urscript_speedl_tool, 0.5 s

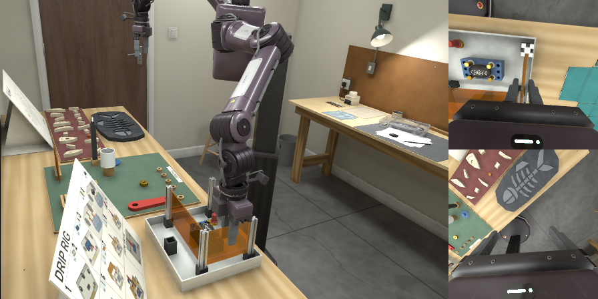R -363 262 1705, 0 100 0, 12 0 99, 110. L 54 545 737, 0 100 0, 48 0 -87, 20. Base. Camera 655, 3 39 92, 100 -8 0

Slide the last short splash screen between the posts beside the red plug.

speedl(in_tool([-0.001, 0.000, 0.000, 0.00, 0.00, 0.00]), a=5) # right
rq_move(0) # right
speedl(in_tool([-0.034, -0.073, -0.118, 0.00, 0.00, 0.05]), a=5) # left
rq_move(208) # left
set_base([0.000, 0.000, 0.000])
